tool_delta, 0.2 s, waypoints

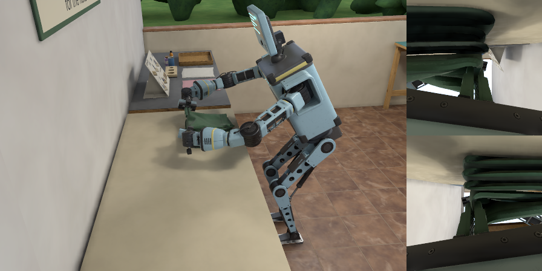R -122 883 2000, 6 29 -95, 96 25 14, 4. L -108 884 1776, -5 28 96, -97 -25 3, 4. Base. Camera 1764, -1 46 89, 100 3 0

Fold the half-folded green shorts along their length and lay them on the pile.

R508495502501500511496 L509506502500501490496 B500500500
